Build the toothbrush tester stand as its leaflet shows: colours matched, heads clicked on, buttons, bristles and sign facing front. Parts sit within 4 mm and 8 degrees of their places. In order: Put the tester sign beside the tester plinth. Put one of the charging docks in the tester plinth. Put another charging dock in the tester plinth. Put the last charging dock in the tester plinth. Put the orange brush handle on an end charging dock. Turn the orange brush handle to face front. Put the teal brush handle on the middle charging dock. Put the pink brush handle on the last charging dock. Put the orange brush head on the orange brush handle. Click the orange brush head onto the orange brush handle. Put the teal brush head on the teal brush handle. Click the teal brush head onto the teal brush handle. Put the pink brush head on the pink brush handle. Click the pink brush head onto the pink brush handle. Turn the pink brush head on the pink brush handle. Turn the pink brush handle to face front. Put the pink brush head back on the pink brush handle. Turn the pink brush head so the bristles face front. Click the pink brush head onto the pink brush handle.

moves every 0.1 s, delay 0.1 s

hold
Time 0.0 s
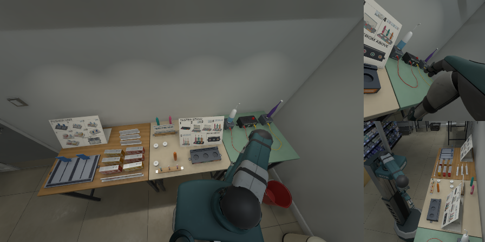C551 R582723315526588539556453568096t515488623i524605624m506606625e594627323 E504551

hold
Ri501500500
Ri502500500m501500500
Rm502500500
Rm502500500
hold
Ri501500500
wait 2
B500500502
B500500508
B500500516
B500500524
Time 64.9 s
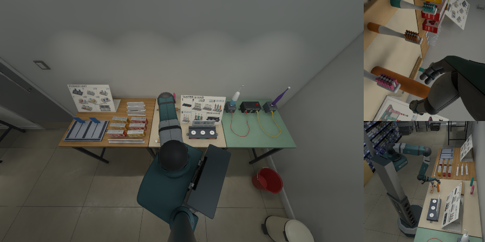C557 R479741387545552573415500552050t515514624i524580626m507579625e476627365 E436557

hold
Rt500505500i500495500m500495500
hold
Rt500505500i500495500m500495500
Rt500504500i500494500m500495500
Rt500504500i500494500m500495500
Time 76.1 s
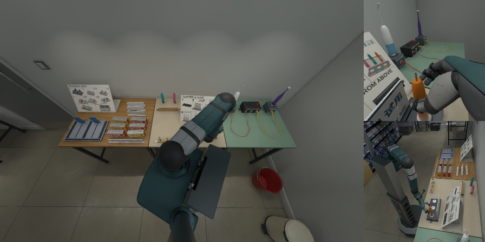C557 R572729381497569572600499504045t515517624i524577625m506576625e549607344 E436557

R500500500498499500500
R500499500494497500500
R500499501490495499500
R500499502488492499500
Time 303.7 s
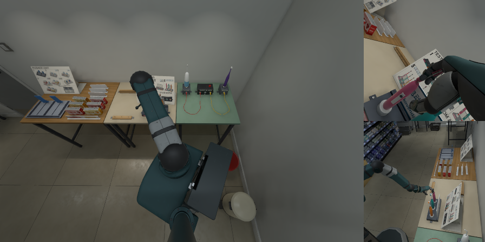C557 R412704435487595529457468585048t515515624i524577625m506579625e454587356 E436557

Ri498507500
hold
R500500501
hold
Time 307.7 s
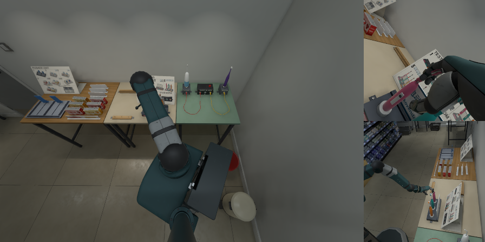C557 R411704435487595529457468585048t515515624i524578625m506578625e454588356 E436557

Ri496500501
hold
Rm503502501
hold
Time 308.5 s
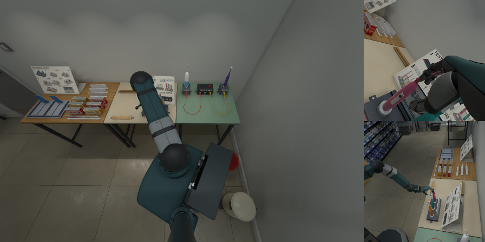C557 R411704435487595529457468585048t515515624i524578626m506579626e454587356 E436557

Ri497502499m503500500
hold
Rm503500499
hold
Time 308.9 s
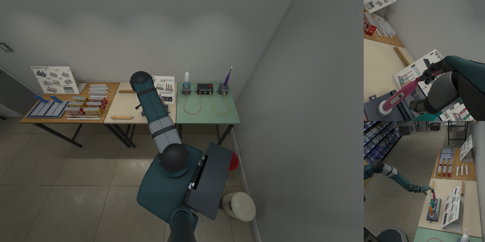C557 R412704435487595529457468585048t515515624i523576625m507579626e454587356 E436557

Ri498504500m503499499
Ri498505501
hold
Ri498505501m502498500
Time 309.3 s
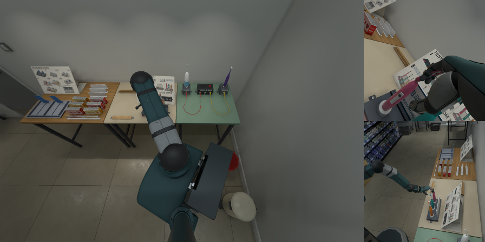C557 R412704435487595529457468585048t515515624i523576625m507580625e454587356 E436557

Ri498506500
hold
Ri498507500
Rm502497500
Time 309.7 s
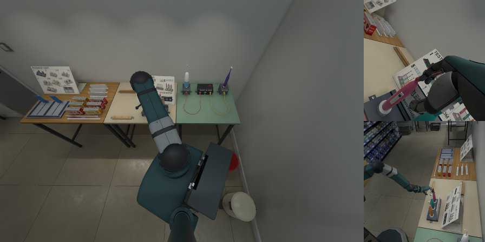C557 R412704435487595529457468585048t515515624i523576625m507580625e454587356 E436557

hold
Ri499507500
Ri499508500m502496499
hold
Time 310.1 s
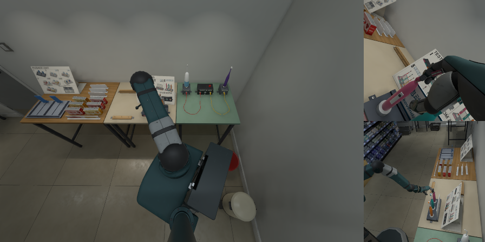C557 R412704435487595529457468585048t515515624i523577625m507580626e454587356 E436557

Rm501496499
Ri499508500
hold
hold
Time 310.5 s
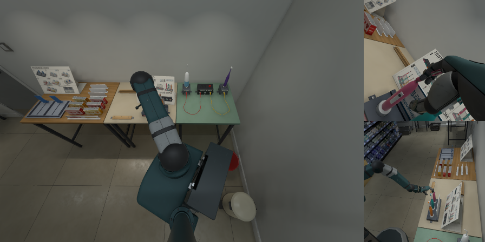C557 R412704435487595529457468585049t515515624i524578625m506579625e454587356 E436557

hold
Rm502496500
hold
hold
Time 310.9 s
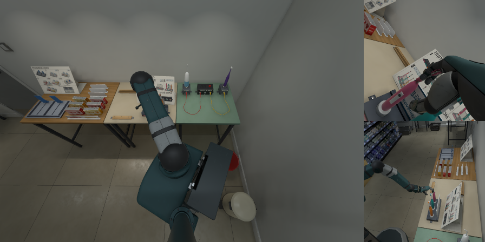C557 R412704435487595529457468585049t515515624i524580625m506579625e454588356 E436557

hold
Ri498503501
hold
hold
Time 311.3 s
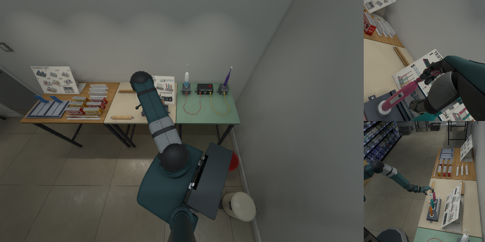C557 R412704435487595529457468585049t515515624i524581626m506578625e454587356 E436557

Ri497502500
hold
Ri497501499
Rm502499499
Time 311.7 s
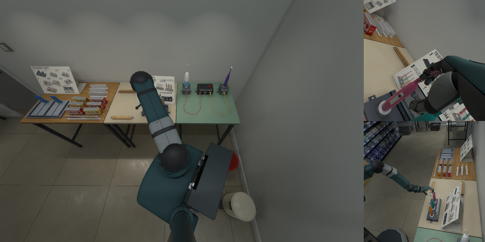C557 R412704435487595529457468585049t515515624i524580626m506577625e454587356 E436557

Ri497500499
Ri497500500m502500500
Rm502501500
Ri497499500
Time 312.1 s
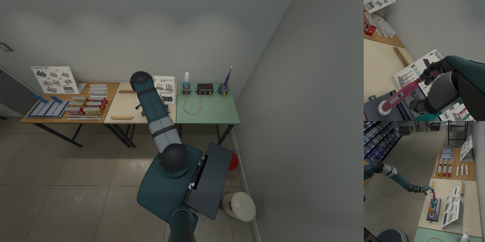C557 R412704435487595529457468585048t515515624i524580625m506576625e454587356 E436557

Rm502501500
Ri497498500m502502500
hold
hold
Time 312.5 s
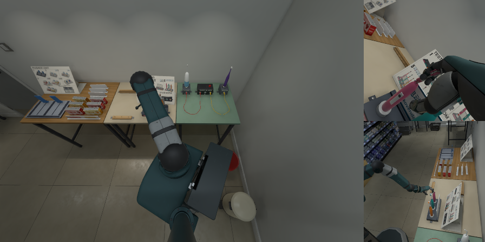C557 R412704435487595529457468585049t515515624i524580625m506577625e454587356 E436557

Ri497497500m502502501
hold
R501500500m502502501
Rm502502500
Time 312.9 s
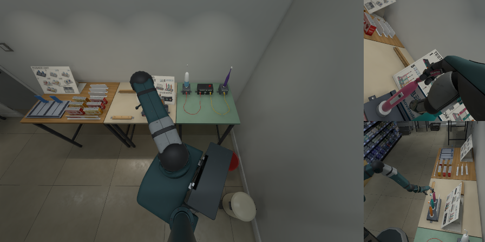C557 R412704435487595529457468585048t515515624i524579626m506578625e454587356 E436557

Rm502502500
hold
hold
Rm502500500
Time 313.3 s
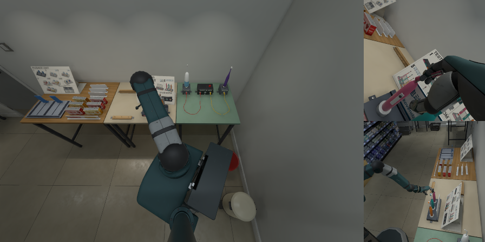C557 R412704435487595529457468585048t515515624i523576625m507580626e454587356 E436557

Rm502499500
Ri499502500
hold
Rm501498499
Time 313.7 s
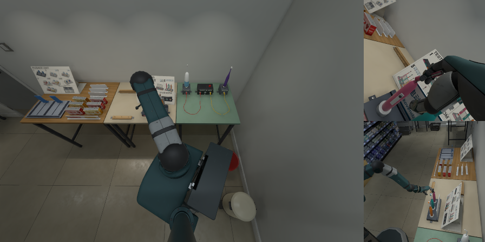C557 R412704435487595529457468585048t515515624i523576625m507580626e454587356 E436557

Ri499503500
hold
Ri499504500
Rm501498500
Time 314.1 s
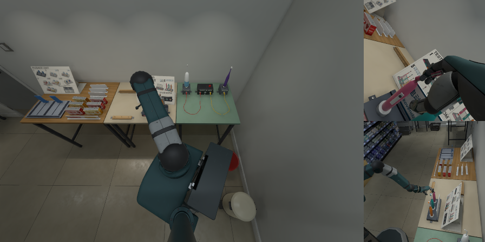C557 R412704435487595529457468585048t515515624i523577625m507579625e454587356 E436557

hold
Ri500504500m501497500
hold
Ri500505500
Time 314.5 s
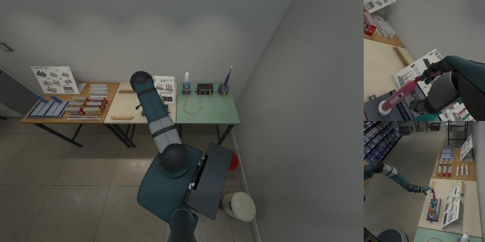C557 R412704435487595529457468585048t515515624i523577625m507579625e454587356 E436557

hold
hold
Rm501497499
hold
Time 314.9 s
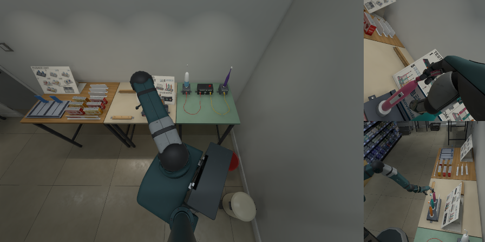C557 R412704435487595529457468585049t515515624i524579625m507579625e454587356 E436557

hold
hold
hold
Ri499502501m501498500
